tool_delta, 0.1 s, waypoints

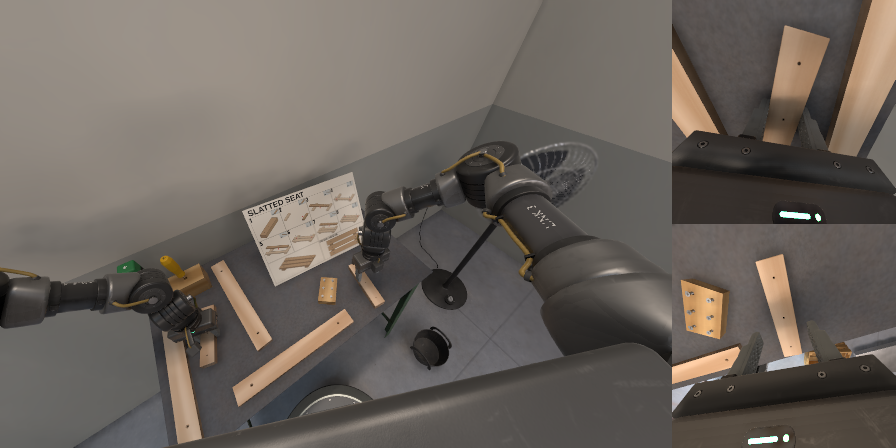R 108 681 385, 0 100 -1, 88 0 47, 62. L -400 755 209, 0 100 0, -94 0 -35, 39. Base. Camera 770, 0 75 67, 100 0 0

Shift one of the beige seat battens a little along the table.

R501500499500500501500 L500500502500500500515 B500500500
